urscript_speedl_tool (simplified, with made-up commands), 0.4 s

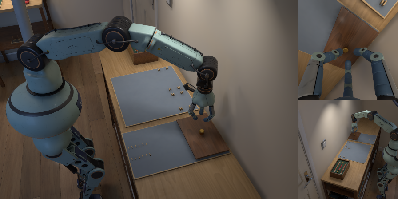R 197 838 807, 0 100 0, 96 0 28, 31, tips 0 -23 147, 20 12 147, -20 11 147. Base. Camera 952, -2 67 74, 100 3 0

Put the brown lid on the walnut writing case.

speedl(in_tool([0.000, 0.000, 0.000, 0.00, 0.00, 0.00]), a=5)
rq_move(200)
set_thumb([0.000, 0.000, 0.000])
set_index([0.000, 0.000, 0.000])
set_middle([0.000, 0.000, 0.000])
set_base([-0.002, -0.056, -0.002])
